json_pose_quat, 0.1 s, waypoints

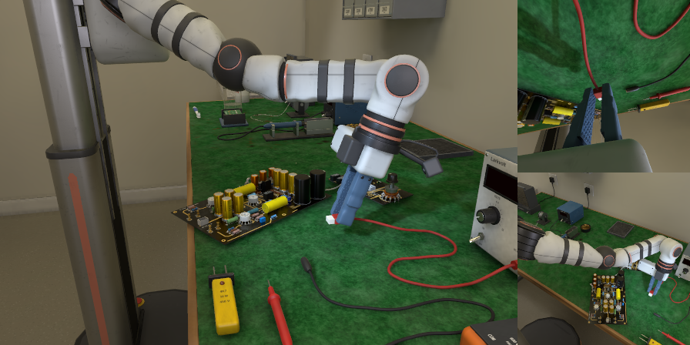R 379 -498 50, -35 0 -94, -1 -100 0, 16. Camera 167 -1027 328, 14 93 -35, 99 -17 -3
{"arm": {"position": [0.379, -0.498, 0.050], "rotation": [0.001, -0.984, 0.004, 0.175], "gripper": 0.016}}

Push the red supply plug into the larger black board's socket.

{"arm": {"position": [0.379, -0.498, 0.083], "rotation": [0.003, -0.984, 0.002, 0.176], "gripper": 0.009}}
